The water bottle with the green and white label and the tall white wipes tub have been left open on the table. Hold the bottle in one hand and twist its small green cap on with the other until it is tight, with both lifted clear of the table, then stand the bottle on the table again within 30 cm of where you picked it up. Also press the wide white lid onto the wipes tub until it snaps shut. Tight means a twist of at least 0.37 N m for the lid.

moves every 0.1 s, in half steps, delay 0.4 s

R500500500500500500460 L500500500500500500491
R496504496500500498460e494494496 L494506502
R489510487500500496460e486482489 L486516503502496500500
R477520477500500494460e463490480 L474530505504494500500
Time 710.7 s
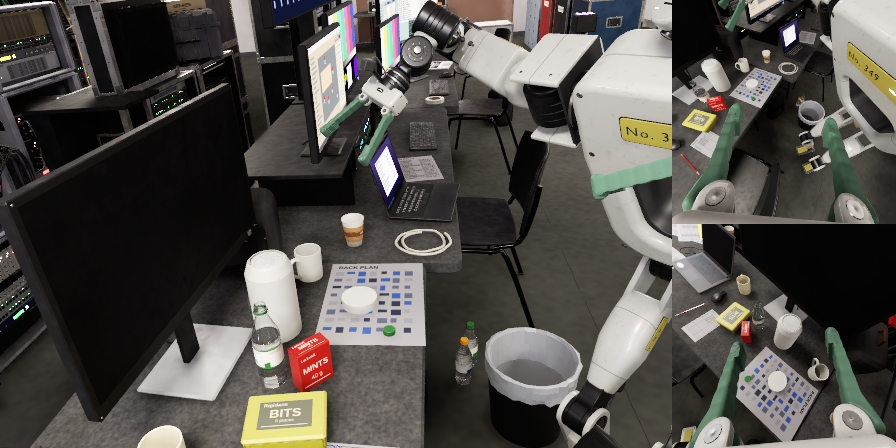C527 R493591525430566471442471576124e574551613 L595576412479556580598510519124e666571315

R468528464500500492460e429516469 L464544506506492502500
R466528462500502492472e418534464 L460546508506490502500
R473524471500502494500e433536469 L468536506506492502500
R483516481500500494500e457522478 L478524505504494502500
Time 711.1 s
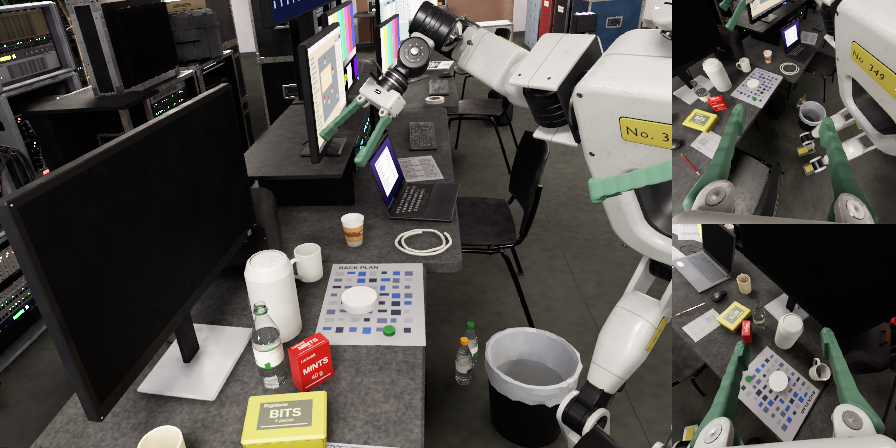C527 R490593523432568472441472576098e570549611 L592579413477555581597510521115e665574315

R487512485500500496500e473504483 L484520505502494502500
R485514483500502496500 L484522505502494502500
R483516481500502496500 L482524503504494500500
R483514481500500496500 L480522503
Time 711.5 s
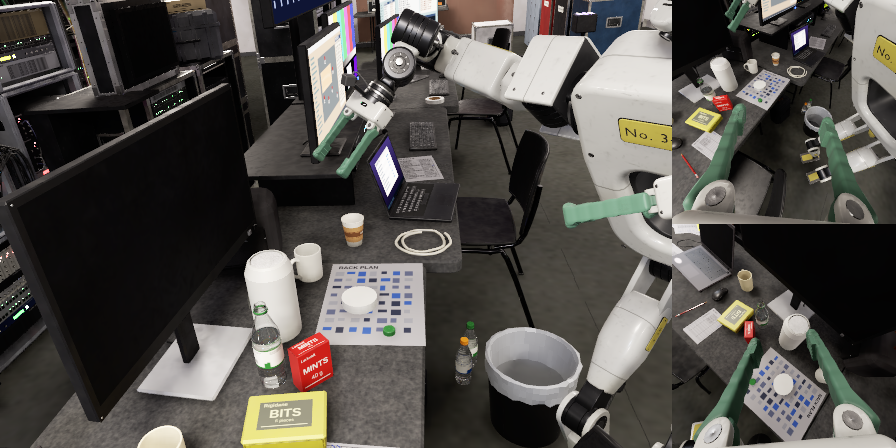C527 R484598516436571472440475576070e556555605 L585587414472551581596510526115e664581316

R483514479500500496500 L480524505504496502500
R479518477500500494500 L474530507504492502500
R473522471498500492500 L470536507504492502500
R470524467498500492500 L466538506506492502500
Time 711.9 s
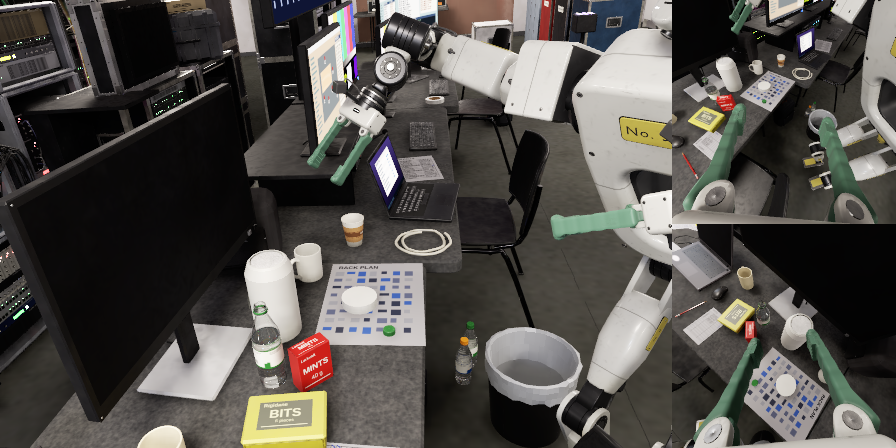C527 R481602513438574473440477576070e553550601 L581592415469549581595510530115e663585316

R470528467500500492500 L464542506506490502500
R466532460500500490500 L458548508506488502500
R460534456499502488500 L453554510506488502500
R454540450499502488500 L447562512508486502500
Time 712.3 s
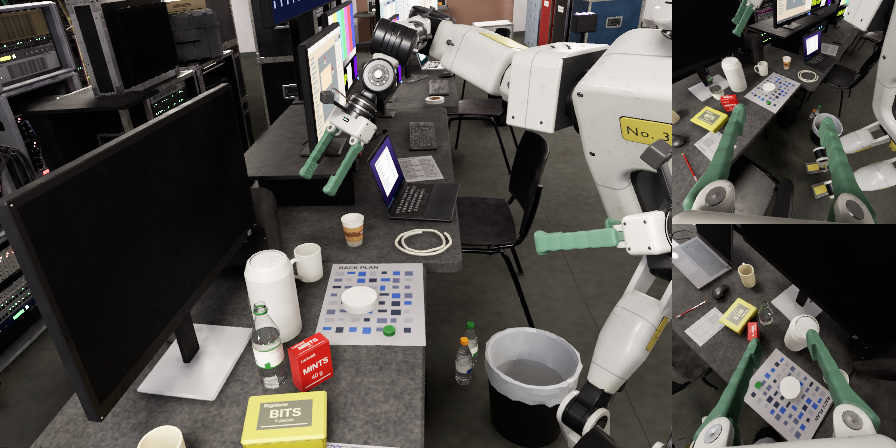C527 R476606507442577474439480577070e550539594 L575599417465546581593510535115e662591318

R447544443499500486500 L439570511510484502500
R443550439499500484500 L433576513510484502500
R443554439499502484500 L431580513510484504500
R445560441501502484500 L431582515510482504500
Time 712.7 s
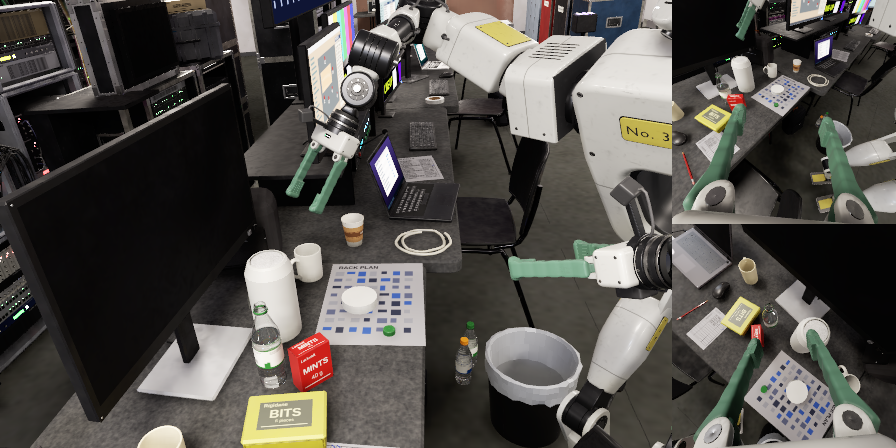C527 R467614497448582475438485577070e541530579 L565610419457542580590509543115e660601321

R448568448501502484500 L431582515512482505500
R454572456501502484500 L429580515512480505500
R463570470501502486500 L429580517510480504500
R473560481498502490500 L427574523510482504500
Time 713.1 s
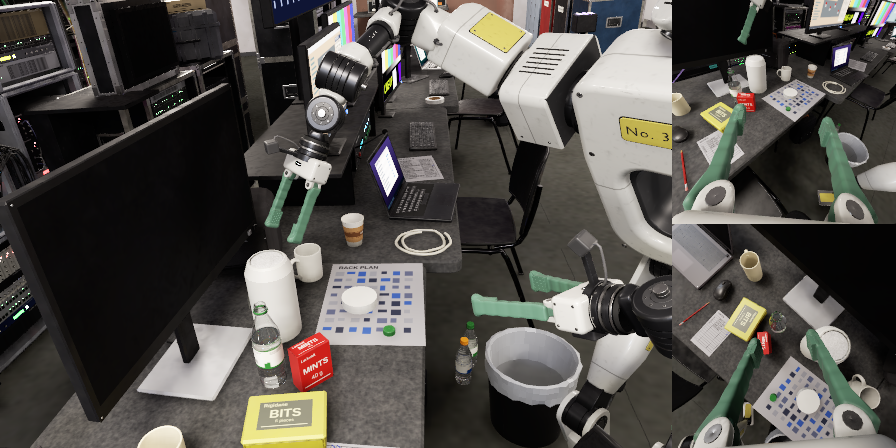C527 R455626484459588476438492578070e530528558 L551627422448535578584507553115e657615328

R482544489498502494500 L424564534512482505500
R490528494500502496500 L424552542512482505500
R496512498500500498500 L430538545512482505500
L440526541510486502500
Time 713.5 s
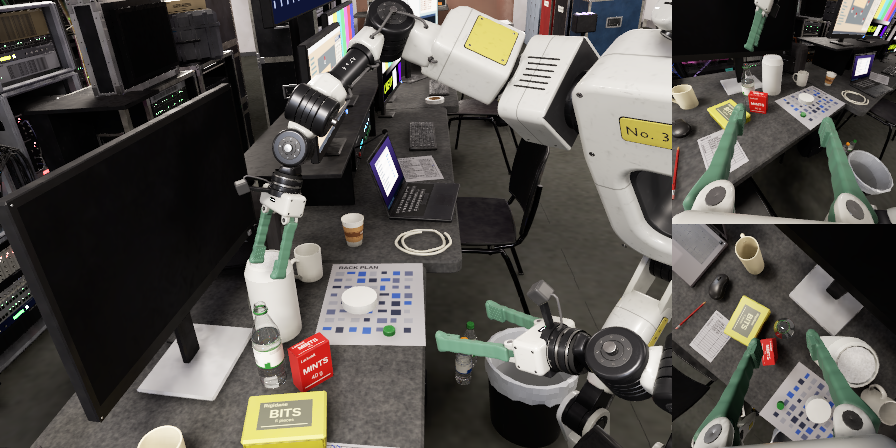C527 R448640477469592477438499579070e522535542 L536644426437527573577505564115e654629339

L458514532506490502500
L473504521504492502500
L488500509
hold
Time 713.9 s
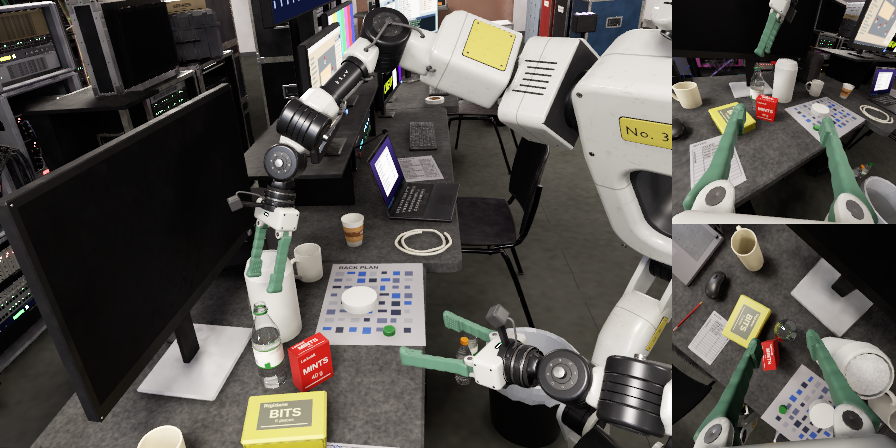C527 R446644476471593477438500579070e520538539 L521653435429519568569501572115e647637353

hold
hold
hold
R496510498
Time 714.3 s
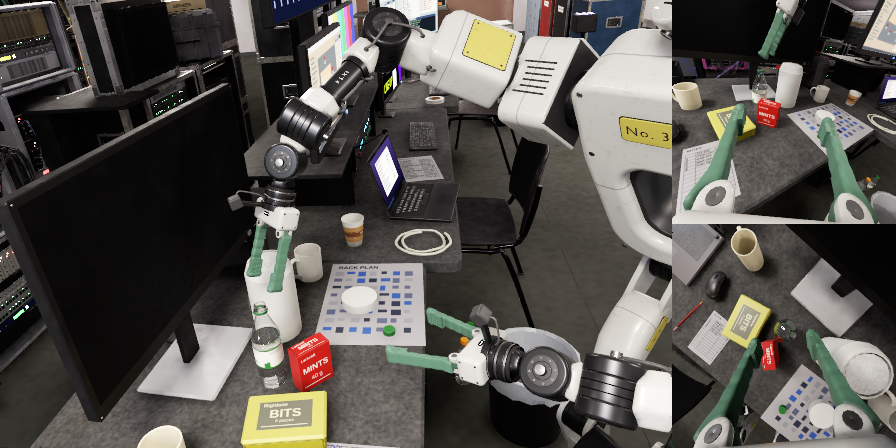C527 R446644476471593477438500579070e520538539 L517654438427518566567500574115e645639357

R494520496
R492536492
R490544490
R490548492
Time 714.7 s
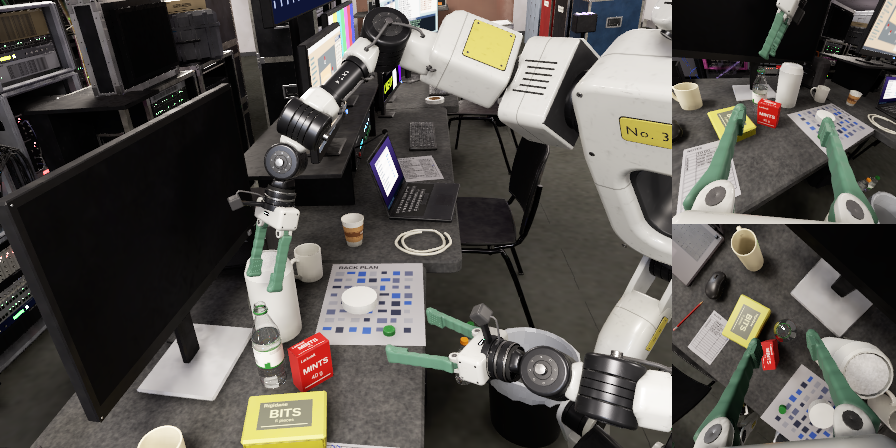C527 R446645476471593477438500579070e520538538 L518653438427518566567500574115e645639357

R490546492e487538487
R492538494e488534489
R494528496e494520494
R496512496 L500500500
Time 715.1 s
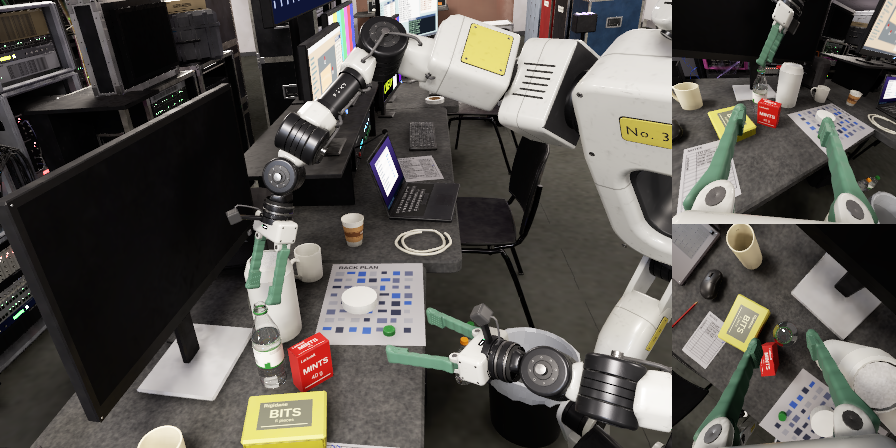C527 R444653474471593477438500579070e518543535 L517654438427518566567500574115e645639357

hold
hold
hold
R500500500500500500460
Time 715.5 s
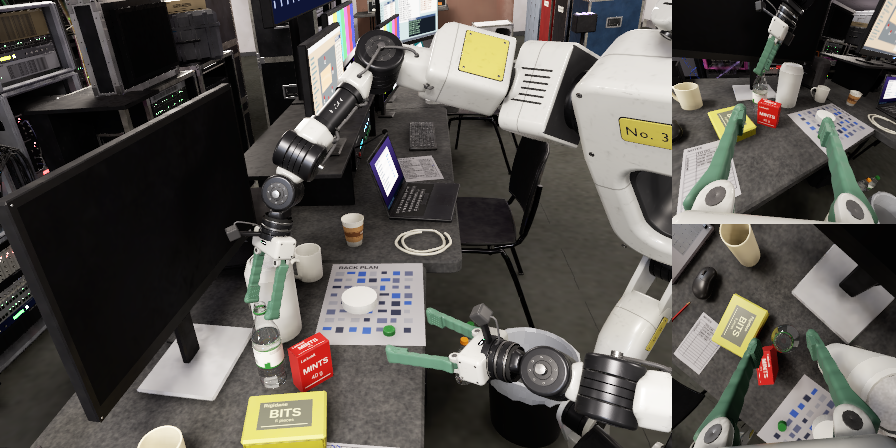C527 R443660473471593477438500579070e516548533 L517654438427518566567500574115e645639357

R500500500500500500460
R500500500500500500460
R500500500500500500460
R500500500500500500460
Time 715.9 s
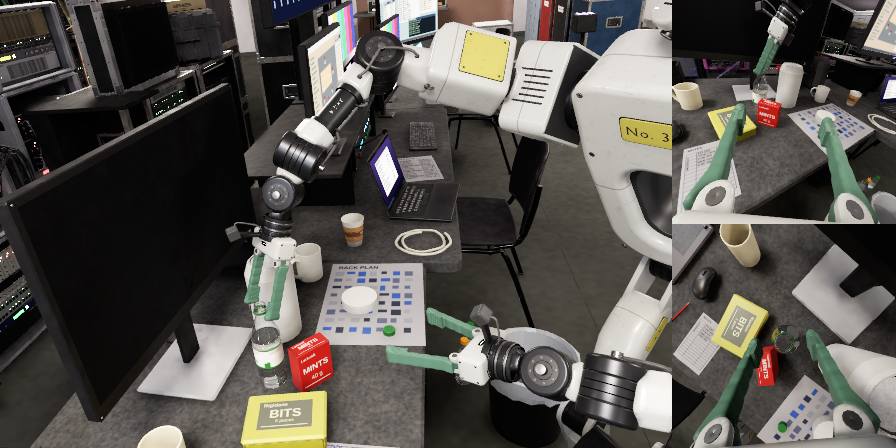C527 R443659473471593477438500579070e516548533 L518654438427518566567500574115e645639357

R500500500500500500460
hold
hold
R500498500
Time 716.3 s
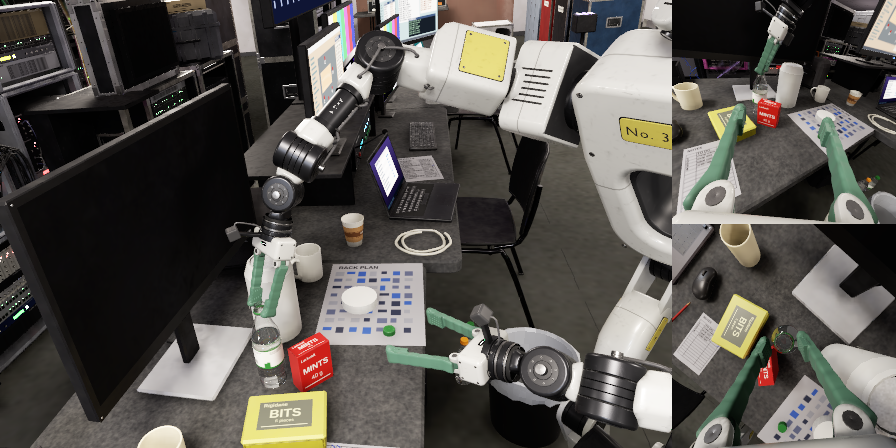C527 R443659473471593477438500579027e516548533 L518654438427518566567500574115e645639357

R500486500
R500470500
R500444498
R502422500500498500500
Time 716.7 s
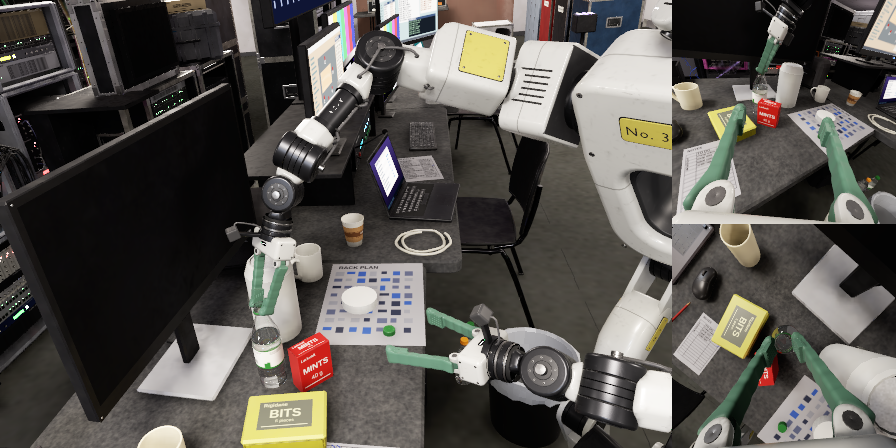C527 R443659473471593477438500579025e516548533 L518654438427518566567500574115e645639357

R502412500
R500414500500498500500
R506416496
R518418493500498500500
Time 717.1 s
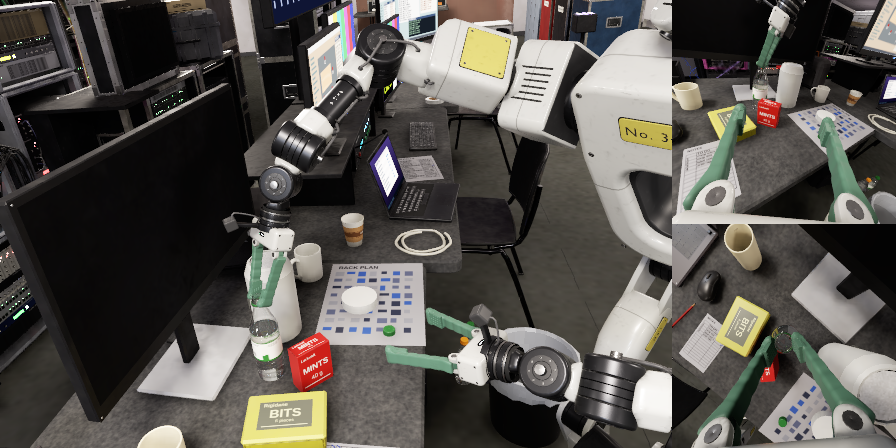C527 R443650473471593477438500578025e518542534 L517654438427517566567500574115e645639357

R549432486
R577452478500498500500 L500500502
R597474473500496500500e520472533 L492502510
R606490469 L479504519
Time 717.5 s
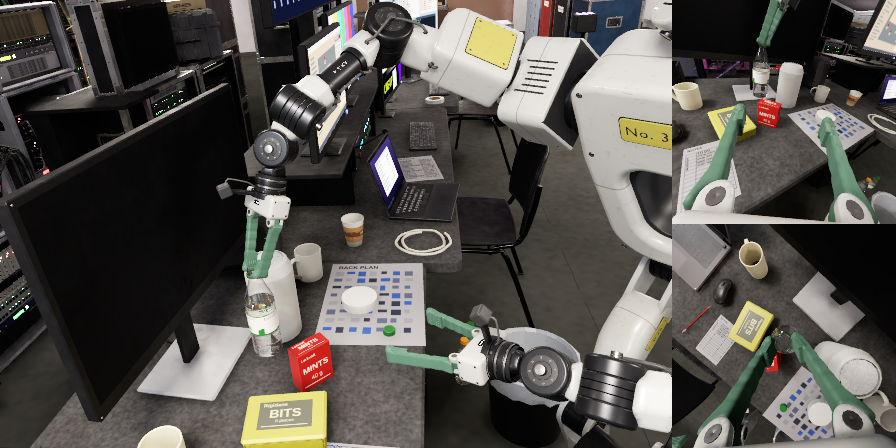C527 R445632472471593476437500578025e522532536 L517654438427518566567500574115e645639357

R608502469 L462508534
R608508469498496498500 L450512546
R603526471e498506506 L444514551
R597540471e486524497 L441514553
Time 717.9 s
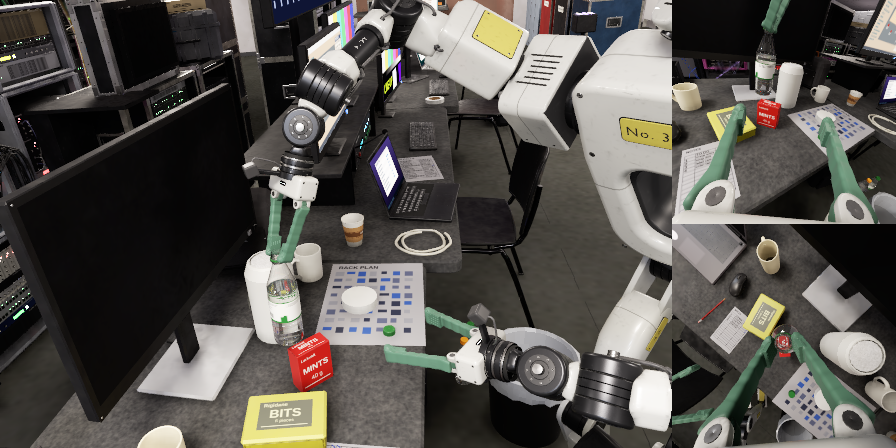C527 R464626467470592476436499577025e527525542 L515654440427517566567500574115e642639359

R581550476500498496500e483526487 L441514553
R565550481e481530487 L444512549
R547538486e480534493 L456508538
R532526492498498500500 L473508527
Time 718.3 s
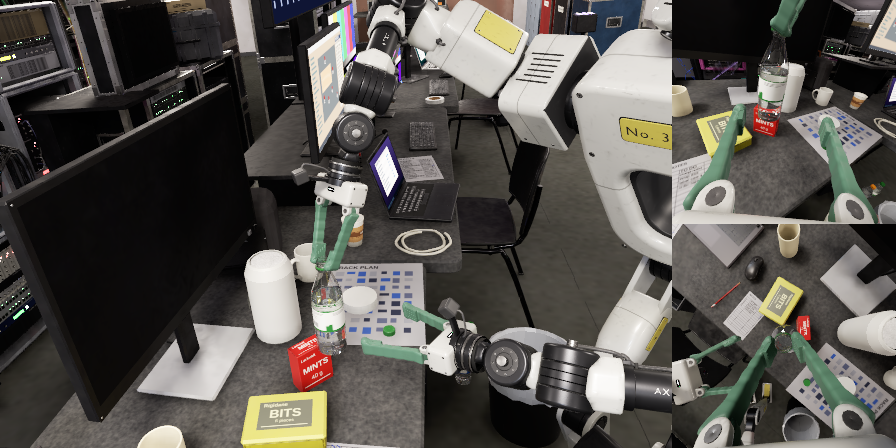C527 R485631460471592476435499576025e527525543 L504657450427517566567500574115e631637370

R516510495 L487504511
hold
R502498500
hold
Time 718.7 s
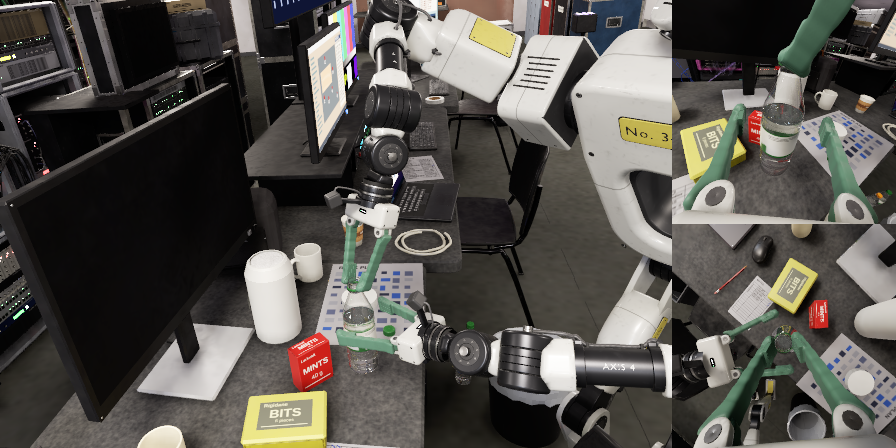C527 R496640457472593475434500575025e523531541 L494659459427517566567500574115e622633382

hold
hold
L500500500500500500460
L500500500500500500460
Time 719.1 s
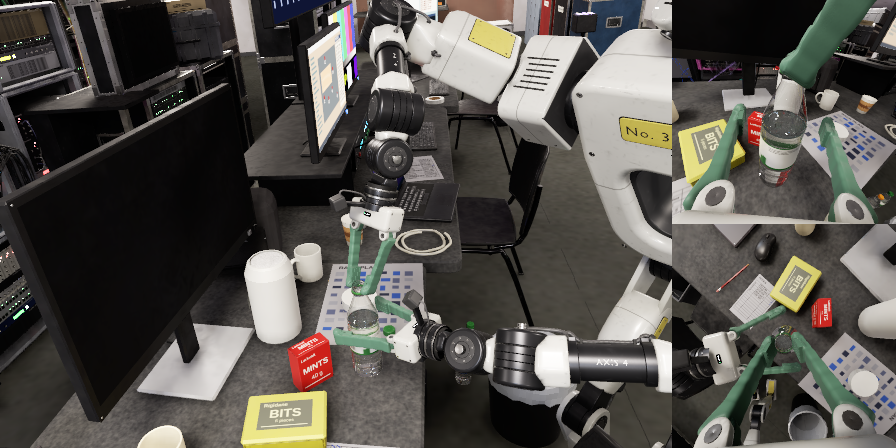C527 R497640457472593475433500575025e523532541 L494659459427518566567500574115e622632382

L500498500500500500460
hold
L500500500500500500460
L502500500500500500460
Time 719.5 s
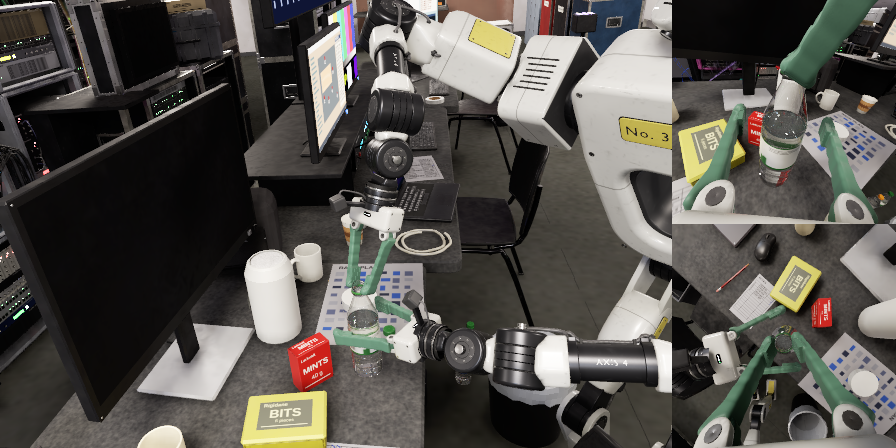C527 R497640457472593475433500575025e523532541 L494659459427518566567500574115e622632382

L502500500500500500460
L500500500500500500460
L500500500500500500460
L500500500500500500490
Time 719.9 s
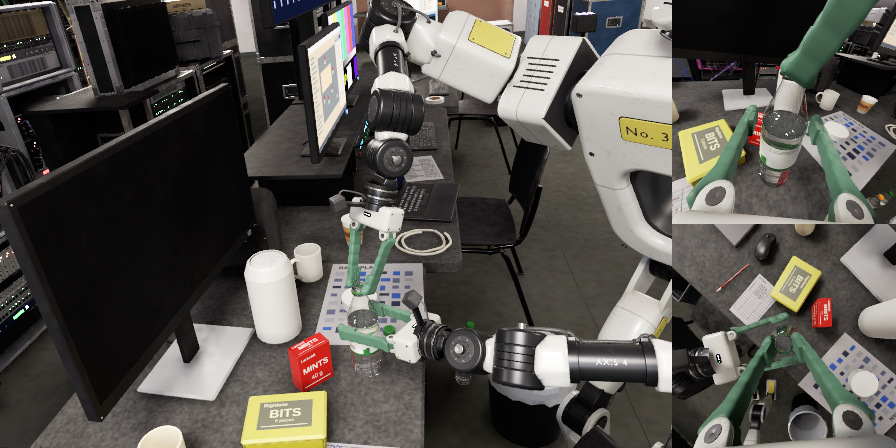C527 R497640457472593475433500575025e523532541 L494659459427518566567500574075e622632382

L500500500500500500490
L500500500500500500490
hold
hold
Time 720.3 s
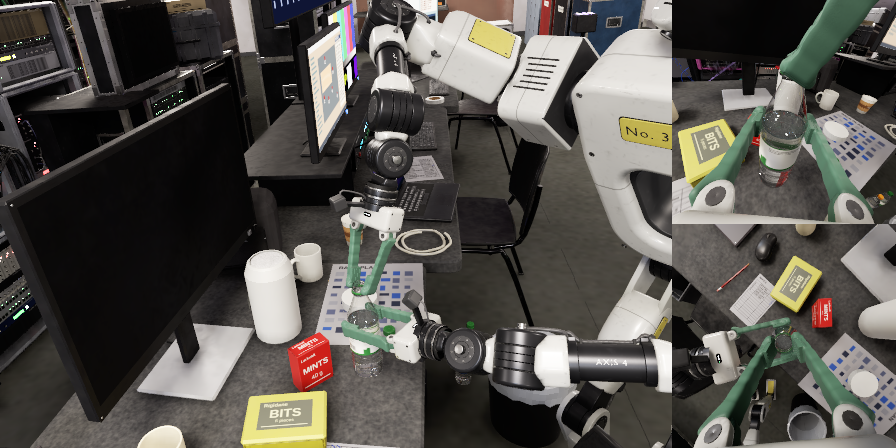C527 R497640457472593474433500574025e523532541 L494659459427518566567500574058e622632382

hold
hold
R500500500500500500535
R500498500
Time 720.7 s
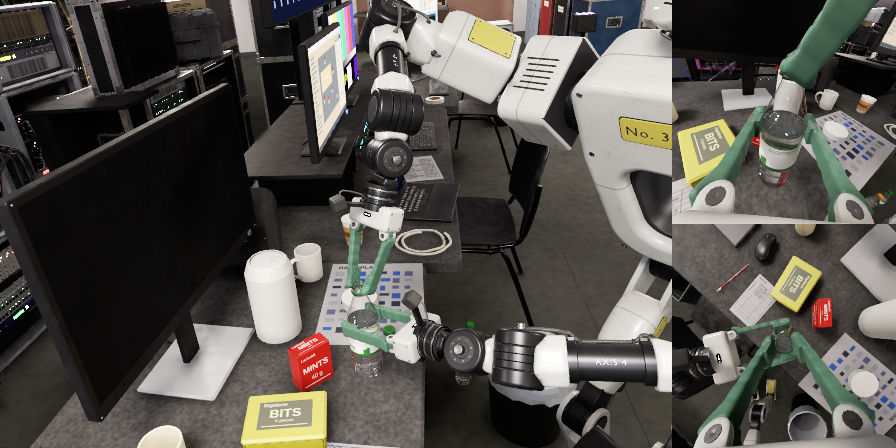C527 R497640457472593475433500574025e523532541 L494659459427518566567500574058e621632382

hold
hold
hold
hold
